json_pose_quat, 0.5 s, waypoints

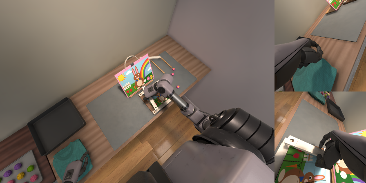R 332 -264 79, -2 -9 -100, 39 92 -9, 11, tips 15 27 109, 22 61 110, 5 45 63, -12 43 56, -28 40 51. L 259 329 94, -1 0 -100, -85 53 1, 0, tips 33 -78 94, 26 -110 122, 5 -40 64, -11 -37 58, -27 -36 54. Base. Head -39 69. Camera 203 -36 827, 28 -23 -93, -63 -77 0
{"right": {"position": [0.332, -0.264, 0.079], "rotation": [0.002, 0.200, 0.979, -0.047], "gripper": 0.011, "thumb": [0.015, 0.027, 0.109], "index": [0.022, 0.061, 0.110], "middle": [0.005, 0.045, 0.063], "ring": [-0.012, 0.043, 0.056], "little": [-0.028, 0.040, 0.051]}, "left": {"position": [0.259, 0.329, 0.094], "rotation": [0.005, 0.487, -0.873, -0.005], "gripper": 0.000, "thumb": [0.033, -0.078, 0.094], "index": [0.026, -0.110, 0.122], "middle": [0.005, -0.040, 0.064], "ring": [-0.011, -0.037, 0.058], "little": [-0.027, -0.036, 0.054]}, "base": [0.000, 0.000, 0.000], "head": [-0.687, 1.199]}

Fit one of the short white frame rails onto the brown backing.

{"right": {"position": [0.318, -0.226, 0.070], "rotation": [0.003, 0.111, 0.993, -0.048], "gripper": 0.000, "thumb": [0.016, 0.037, 0.106], "index": [0.021, 0.052, 0.106]}, "left": {"position": [0.260, 0.329, 0.094], "rotation": [0.005, 0.487, -0.874, -0.004], "thumb": [0.032, -0.079, 0.094], "index": [0.027, -0.109, 0.122], "ring": [-0.011, -0.037, 0.059], "little": [-0.027, -0.036, 0.055]}}
